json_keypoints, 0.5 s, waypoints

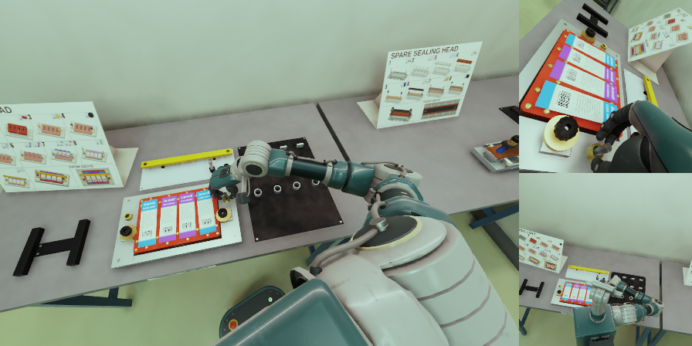R 443 -98 937, 0 0 -100, 61 80 0, 22, tips 15 28 125, 24 65 125, 6 65 125, -10 40 65, -21 39 59. Base. Head -30 56. Camera 114 -40 1541, 48 -28 -83, -50 -87 0
{"arm": {"points": [443.1, -98.7, 1057.0, 430.2, -115.0, 937.0, 455.5, -81.7, 937.0], "thumb": [15.0, 28.3, 124.7], "index": [24.0, 65.0, 125.4], "middle": [6.5, 65.2, 125.0], "ring": [-9.7, 40.0, 65.3], "little": [-21.1, 39.0, 59.4]}, "base": [0.0, 0.0, 0.000], "head": [-0.521, 0.979]}

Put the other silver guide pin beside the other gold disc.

{"arm": {"points": [465.4, -99.6, 1092.4, 451.5, -117.3, 972.4, 479.0, -81.1, 972.5], "thumb": [15.0, 26.3, 124.7], "index": [24.0, 67.0, 125.4], "middle": [6.5, 67.2, 125.0], "ring": [-9.8, 39.8, 65.0], "little": [-20.9, 39.6, 58.6]}, "base": [0.0, 0.1, 0.000], "head": [-0.518, 0.977]}
